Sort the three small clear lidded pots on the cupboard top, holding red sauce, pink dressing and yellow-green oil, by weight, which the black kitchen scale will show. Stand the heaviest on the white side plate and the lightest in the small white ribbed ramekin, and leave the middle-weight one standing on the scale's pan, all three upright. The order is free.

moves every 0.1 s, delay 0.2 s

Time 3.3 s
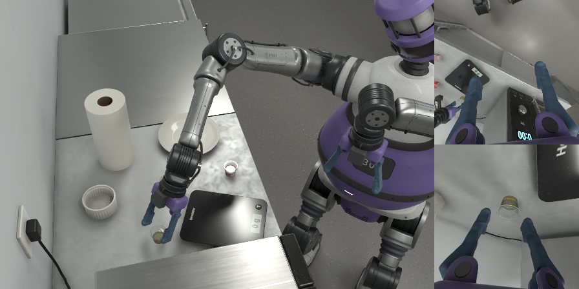C547 R464752409465587465571500430060e508677500 L580700411500600500585500447100e658658400

hold
hold
R500500500500500500483
hold
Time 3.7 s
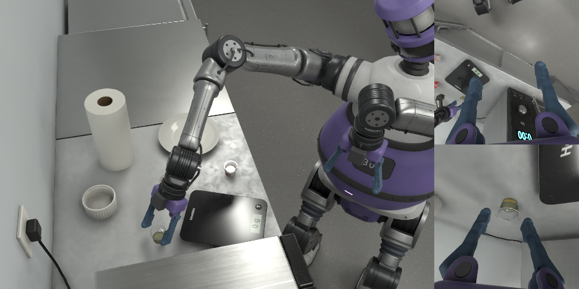C547 R463753409465587465572500430060e508678499 L580700411500600500585500447100e658658400

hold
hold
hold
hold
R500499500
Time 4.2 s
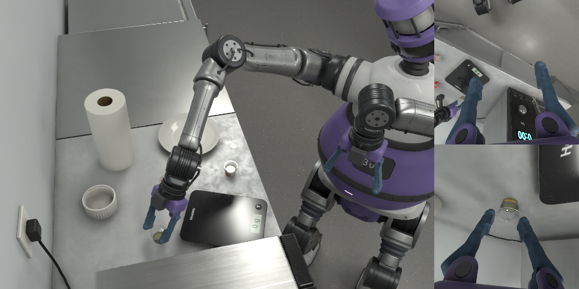C547 R463753409465587465572500430045e508678499 L580700411500600500585500447100e658658400

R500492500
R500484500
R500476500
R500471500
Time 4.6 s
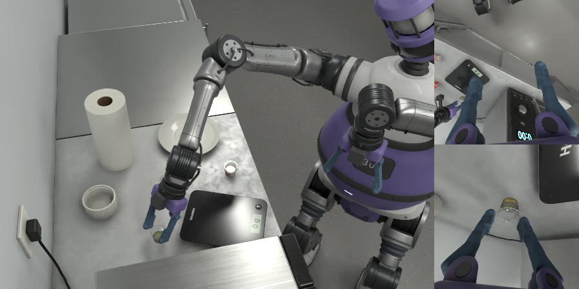C547 R463750409465587465572500430045e508676500 L580700411500600500585500447100e658658400

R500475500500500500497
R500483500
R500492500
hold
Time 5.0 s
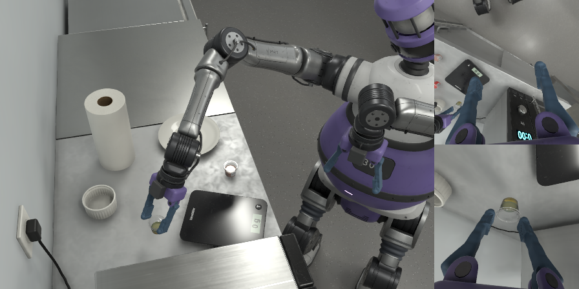C547 R463739409465587464572500430046e509672502 L580700411500600500585500447100e658658400

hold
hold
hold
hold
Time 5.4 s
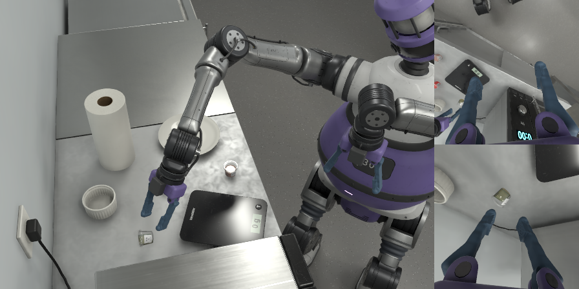C547 R463738409465587465572500430042e510672502 L580700411500600500585500447100e658658400

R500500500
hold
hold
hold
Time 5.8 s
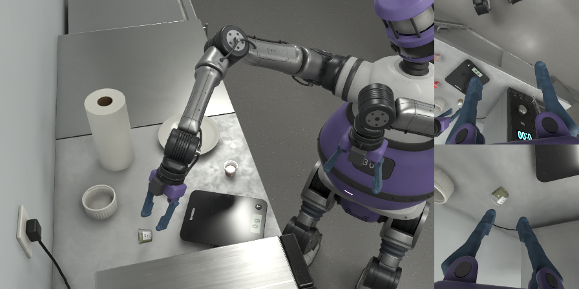C547 R463738409465587465572500430042e510672502 L580700411500600500585500447100e658658400

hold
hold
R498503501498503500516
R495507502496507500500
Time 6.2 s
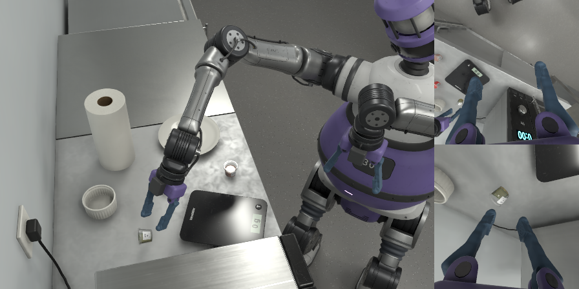C547 R463738409465587465572500430042e510672502 L580700411500600500585500447100e658658400

R493511503495510500500
R491513503494512501500
R490515503493514501500e498504500
R490516503492514500500e496508500
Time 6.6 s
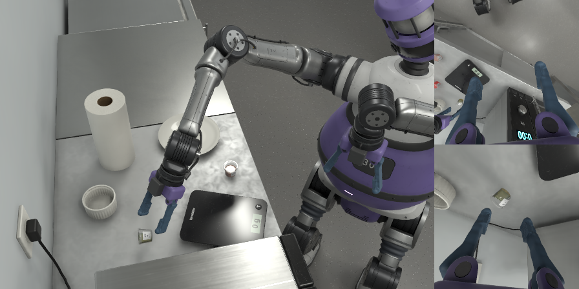C547 R461742410461584464563496422058e510672502 L580700411500600500585500447100e658658400

R489517501492515500500e498508496
R488517499493514501500e498511493
R489516496495510501500e497514493
R489516496497505500500e497515492
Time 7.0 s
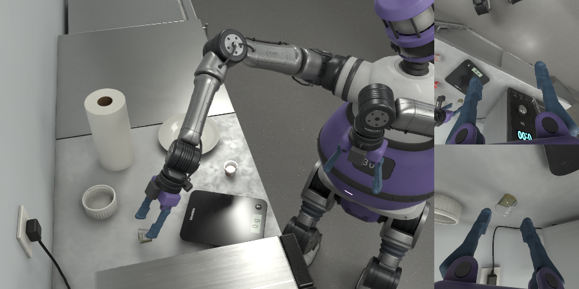C547 R456749410452580464544486411058e508676500 L580699411500600500585500447100e658658400

R491513496499502500500e499512492
R494509496
R497505497
hold
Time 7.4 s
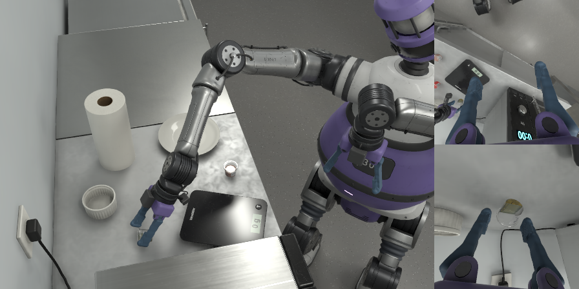C547 R452755409449578465538483409058e508682497 L580700411500600500585500447100e658658400

R499500500
R499500500500500500484
hold
hold
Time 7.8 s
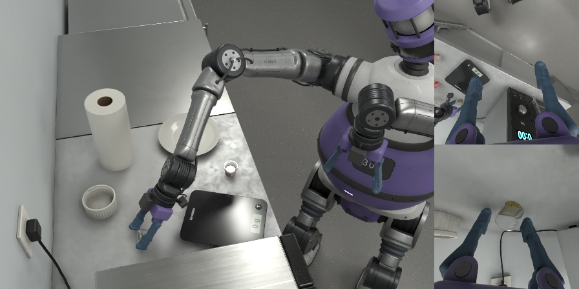C547 R451756408449578465538483409058e508682496 L580699411500600500585500447100e658658400

hold
R501499500
R504494501
R508488502
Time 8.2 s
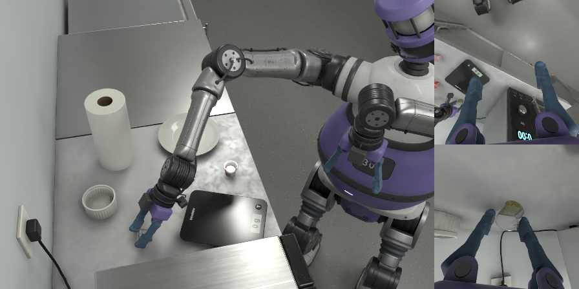C547 R451756408449578465538483409044e508682496 L580700411500600500585500447100e658658400

R512481503
R515478503
R513481503
R508487502
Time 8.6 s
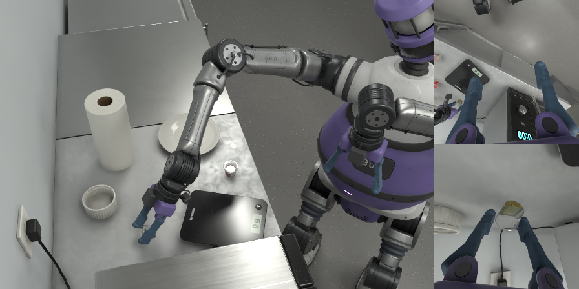C547 R455750409449578465538483409044e509676499 L580700411500600500585500447100e658658400

R504494501
hold
hold
hold
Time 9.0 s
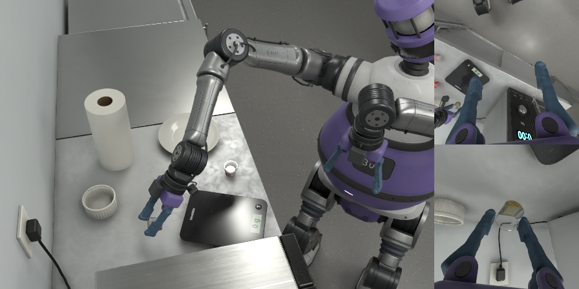C547 R459745410449578465538483409044e509673501 L580700411500600500585500447100e658658400

R508500503501503500500e499500502
R518499507502506500500e499498503
R527498510503509500500e502494501
R533498513505512500500e503494499
